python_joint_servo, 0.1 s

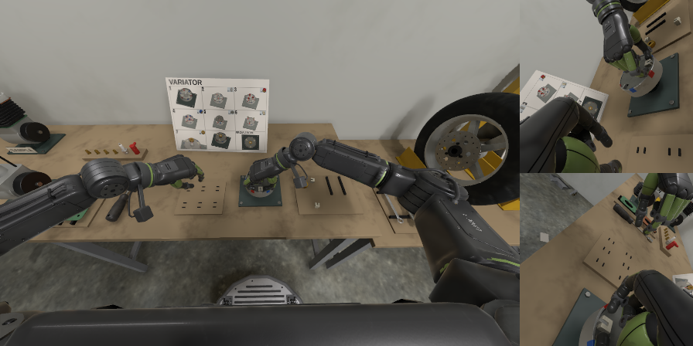R joints 63 33 -75 99 89 -57 -34, 427 -4 847, 1 7 -100, -1 100 7, 14, tips 17 27 106, 17 67 108, 6 44 67, -10 41 59, -22 40 53. L joints 34 73 -44 130 65 -40 -4, 416 197 909, 30 -8 -95, -54 80 -24, 8, tips 15 -31 124, 15 -63 125, 6 -44 74, -10 -40 66, -21 -39 60. Torso joints 390. Base. Head -1 51. Camera 97 1 1353, 62 -1 -78, -2 -100 0
right.servo_j([1.093, 0.573, -1.302, 1.731, 1.545, -0.998, -0.591])
right.gripper.move(0.014)
right.move_thumb(0.017, 0.027, 0.106)
right.move_index(0.017, 0.067, 0.108)
right.move_middle(0.006, 0.044, 0.067)
right.move_ring(-0.010, 0.041, 0.059)
right.move_little(-0.022, 0.040, 0.053)
left.servo_j([0.589, 1.279, -0.775, 2.274, 1.136, -0.699, -0.073])
left.gripper.move(0.008)
left.move_thumb(0.015, -0.031, 0.124)
left.move_index(0.015, -0.063, 0.125)
left.move_middle(0.006, -0.044, 0.074)
left.move_ring(-0.010, -0.040, 0.066)
left.move_little(-0.021, -0.039, 0.060)
torso.move(0.390)
base.move(0.000, 0.000, 0.000)
head.move(-0.016, 0.897)

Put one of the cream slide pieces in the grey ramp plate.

right.servo_j([1.091, 0.575, -1.302, 1.730, 1.548, -0.998, -0.595])
right.gripper.move(0.017)
right.move_thumb(0.017, 0.023, 0.106)
right.move_index(0.017, 0.067, 0.107)
right.move_middle(0.006, 0.044, 0.073)
right.move_ring(-0.010, 0.040, 0.063)
right.move_little(-0.022, 0.039, 0.056)
left.servo_j([0.590, 1.278, -0.775, 2.274, 1.135, -0.701, -0.073])
left.move_index(0.015, -0.064, 0.126)
